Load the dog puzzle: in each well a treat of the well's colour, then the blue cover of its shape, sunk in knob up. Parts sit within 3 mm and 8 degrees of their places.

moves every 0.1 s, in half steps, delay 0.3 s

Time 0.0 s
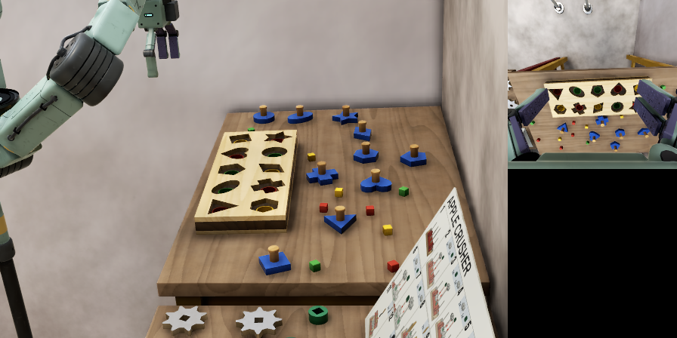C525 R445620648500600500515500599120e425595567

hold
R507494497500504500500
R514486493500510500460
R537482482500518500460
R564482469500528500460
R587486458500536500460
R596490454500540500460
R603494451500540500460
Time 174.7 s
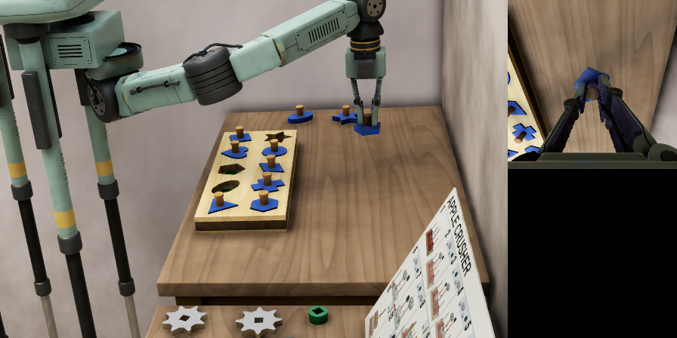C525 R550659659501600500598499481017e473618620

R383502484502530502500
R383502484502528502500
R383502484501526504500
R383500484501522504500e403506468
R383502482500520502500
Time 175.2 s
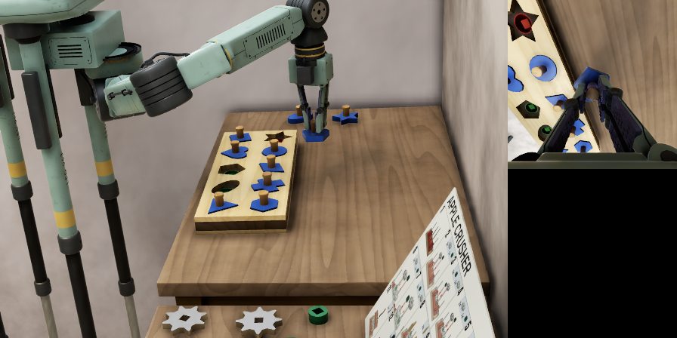C525 R520659655501600500591499459017e450617605

R383508482502518502500
R385516484502516502500
R399530486502512502500
R416542490502510502500e399500502
R448544493e429492507
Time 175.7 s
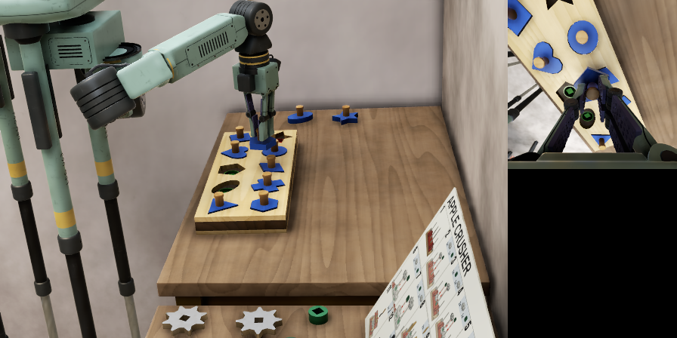C525 R490660650501600500582499443017e423618597

R476536497500504502500e463496502
R496522499500502500500
R500508500
hold
hold
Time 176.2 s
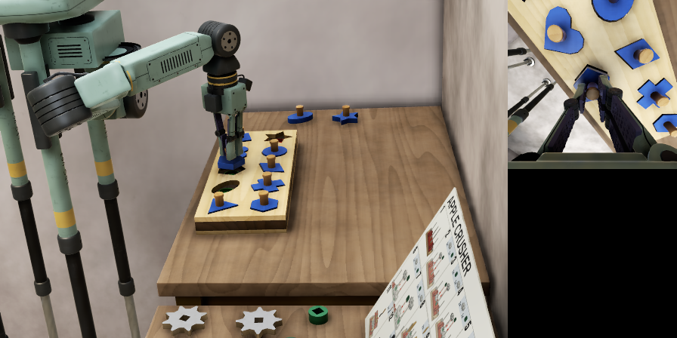C525 R476669649500600500579500438017e403620596

R500504500
R500508502
R498512502
R500512502
R500514500
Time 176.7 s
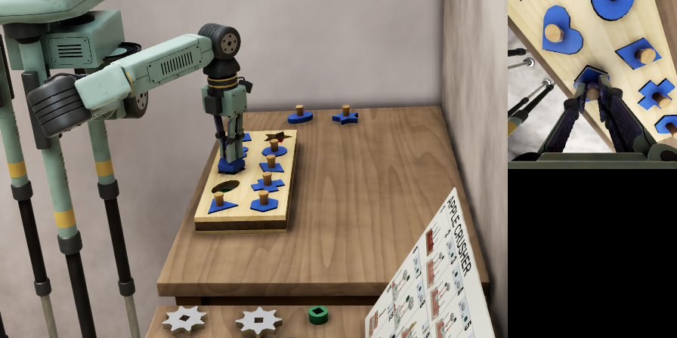C525 R476670649500600500578500438017e403620596

R500514500
R500512500
R500508500500500500512
hold
hold
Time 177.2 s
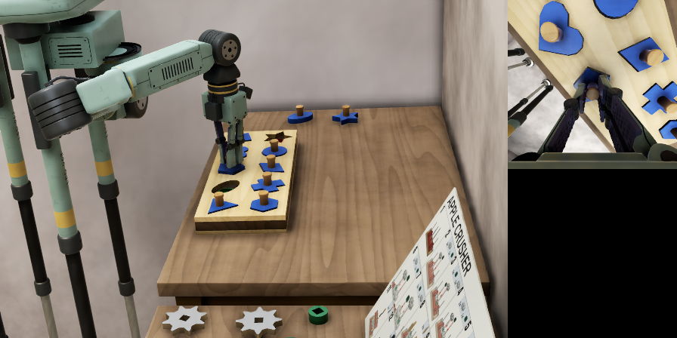C525 R475674649500600500578500438017e403622596

hold
hold
hold
R500488500
R502474502
R505458507500504500500
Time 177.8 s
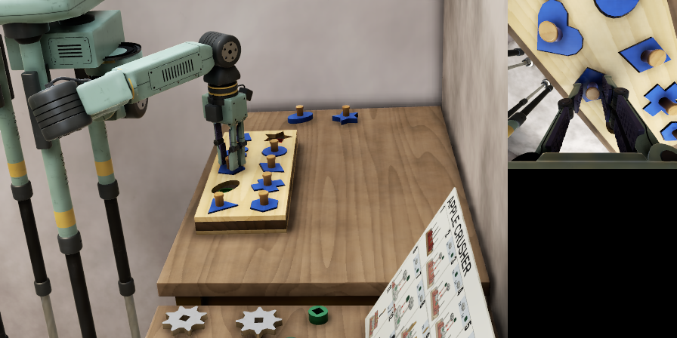C525 R475674649500600500578500438029e403622596

R511454515500512500506
R528460533500524500500
R544474551500532500500
R555486566500536500500e596470511
R560494571500538500500e608484512
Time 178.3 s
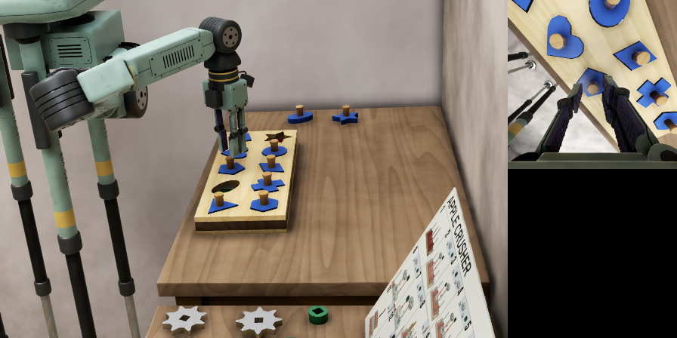C525 R477666651500600500575500434033e405618597

R562500573502540498500e615498517
R561500575500540498500e615506519
R561502577500540498500e615508528
R563500576500538500500e611508535
R562500573500538500500e601506541
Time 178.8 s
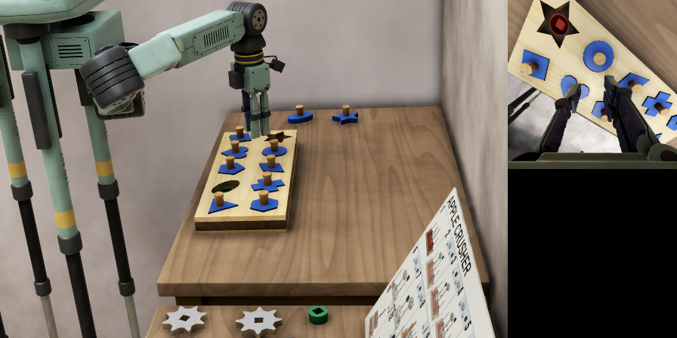C525 R491663668500600500549500413035e428610601

R560500573500538498500e590498549
R562500573500540498500e589508551
R563500576500540498500e584504556
R563500576500540498500e576496562
R561500575500540498500e572500565
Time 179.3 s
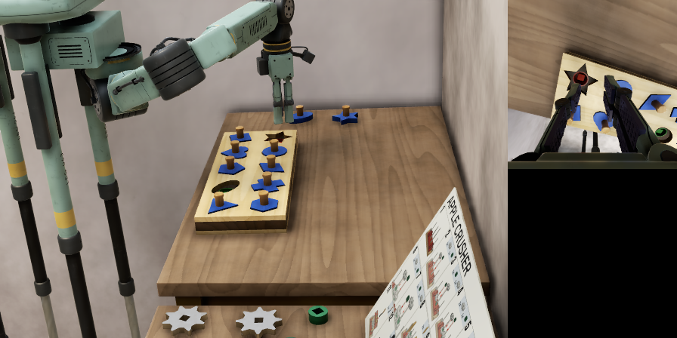C525 R507664687499600500517500401035e456611611

R561500575500540498500e571512567
R562502573500538498500e563508567
R562500573500538498500
R562498573500538498500
R563502574500540498500
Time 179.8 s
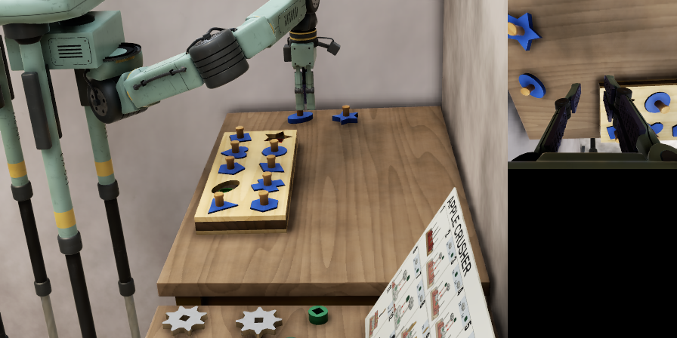C525 R523664706499600500482499402035e476612627

R562506573500540498500
R562514573500540498500
R557524568500538498500
R547536556500538498500
R534544540500536498500
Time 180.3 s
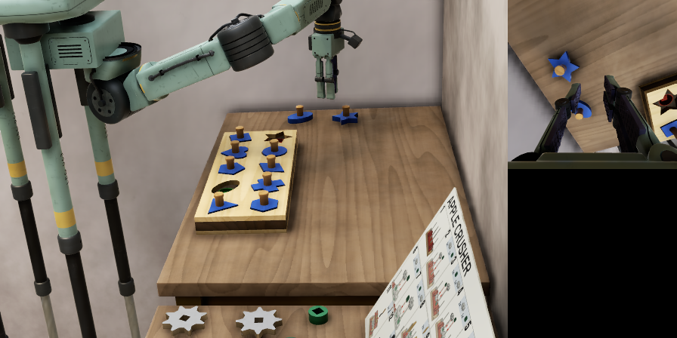C525 R539664726499600499449499414035e489611648

R520540521502530498500
R509530506502520498500
R504514501500512498500
R500506500
hold
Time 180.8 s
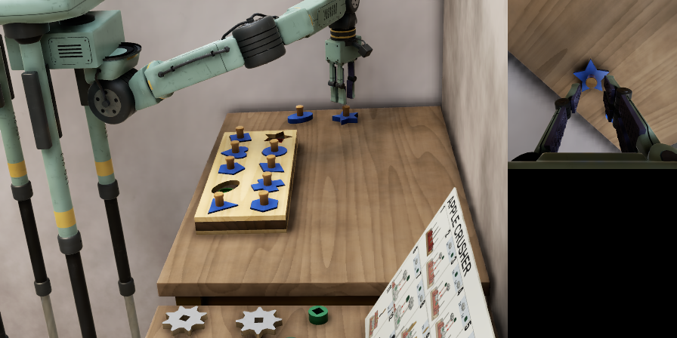C525 R548673736499600500426499433035e496615663

hold
hold
hold
R500510500
R502522500
R502530498
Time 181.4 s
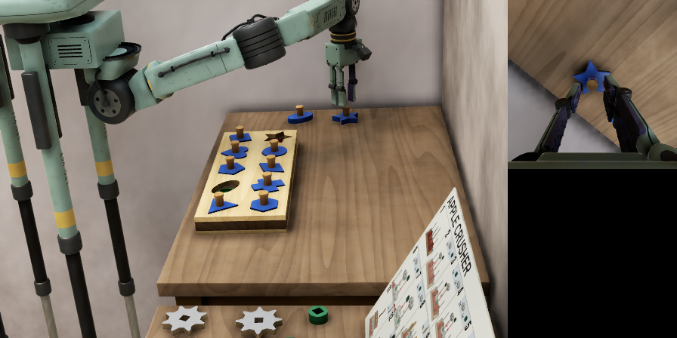C525 R548675736500600500424500435035e496615663

R502530500502500500489
R500522500
R500514500
hold
R500502500
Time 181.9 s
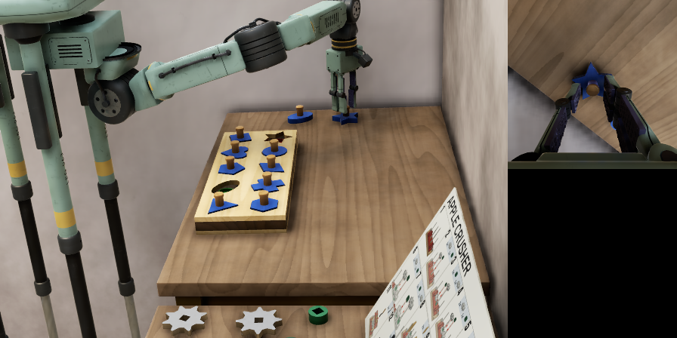C525 R548680736500600500424500435034e497617662

R500500500500500500476
hold
hold
hold
hold
